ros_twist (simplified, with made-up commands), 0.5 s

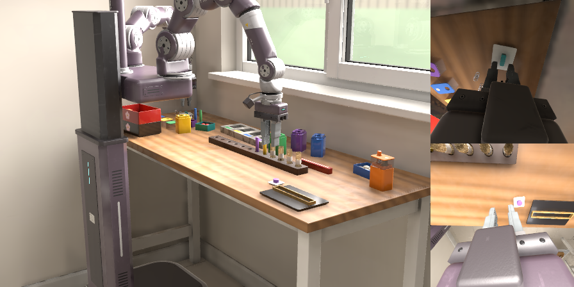R 176 -561 939, 1 1 -100, 20 -98 -1, 27. L 479 447 877, 0 0 -100, 96 -29 0, 22. Base. Camera -908 -1869 1371, 54 80 -25, 83 -56 -1

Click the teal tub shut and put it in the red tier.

right_twist: {linear: {x: -0.040, y: -0.107, z: -0.111}, angular: {x: 0.00, y: 0.01, z: -0.13}}
right_gripper: {position: 0.027}
left_twist: {linear: {x: 0.000, y: -0.001, z: 0.001}, angular: {x: 0.00, y: 0.00, z: 0.00}}
left_gripper: {position: 0.022}
cmd_vel: {linear: {x: 0.000, y: 0.000}, angular: {z: 0.000}}
